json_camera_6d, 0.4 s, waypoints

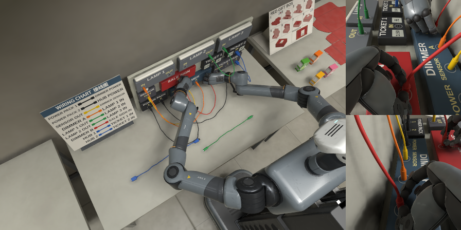R 203 -227 1473, -45 -32 83, -89 26 -38, 0, tips 17 34 108, 25 55 110, 6 45 63, -14 43 56. L 41 -182 1333, -38 -35 85, -76 65 -7, 0, tips 17 -34 109, 25 -55 109, 6 -45 64, -14 -43 56. Base. Camera 1279, 0 -43 -90
{"right": {"position": [0.203, -0.227, 1.473], "rotation": [0.099, 0.909, 0.405, -0.888, 0.265, -0.377], "gripper": 0.000, "thumb": [0.017, 0.034, 0.108], "index": [0.025, 0.055, 0.110], "middle": [0.006, 0.045, 0.063], "ring": [-0.014, 0.043, 0.056]}, "left": {"position": [0.041, -0.182, 1.333], "rotation": [0.525, 0.677, 0.515, -0.760, 0.646, -0.074], "gripper": 0.000, "thumb": [0.017, -0.034, 0.109], "index": [0.025, -0.055, 0.109], "middle": [0.006, -0.045, 0.064], "ring": [-0.014, -0.043, 0.056]}, "base": [0.000, 0.000, 0.000]}

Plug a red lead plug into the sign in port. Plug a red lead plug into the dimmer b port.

{"right": {"position": [0.203, -0.227, 1.475], "rotation": [0.100, 0.909, 0.404, -0.888, 0.264, -0.376], "gripper": 0.000, "thumb": [0.020, 0.047, 0.100], "index": [0.024, 0.045, 0.104], "middle": [0.006, 0.046, 0.062], "ring": [-0.014, 0.044, 0.055]}, "left": {"position": [0.036, -0.185, 1.336], "rotation": [0.524, 0.677, 0.517, -0.759, 0.646, -0.076], "gripper": 0.000, "thumb": [0.022, -0.059, 0.092], "index": [0.023, -0.033, 0.093], "middle": [0.006, -0.045, 0.064], "ring": [-0.014, -0.043, 0.056]}, "base": [0.000, 0.000, 0.000]}
